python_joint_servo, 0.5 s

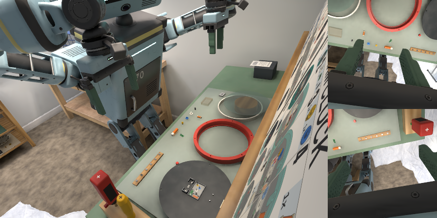R joints 7 125 35 116 -50 93 -140, 344 -335 417, 0 0 -100, 0 -100 0, 110. L joints 120 25 -70 98 106 -107 80, 429 76 398, 2 -10 -100, 3 -99 10, 59. Torso joints 475. Base. Camera 722 -583 651, -56 60 -57, 80 58 -18
right.servo_j([0.127, 2.177, 0.605, 2.018, -0.868, 1.617, -2.437])
right.gripper.move(0.110)
left.servo_j([2.096, 0.428, -1.217, 1.705, 1.852, -1.876, 1.403])
left.gripper.move(0.059)
torso.move(0.475)
base.move(0.000, 0.000, 0.000)

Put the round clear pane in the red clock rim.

left.servo_j([1.825, 0.829, -1.127, 2.022, 1.766, -1.603, 1.332])
left.gripper.move(0.020)
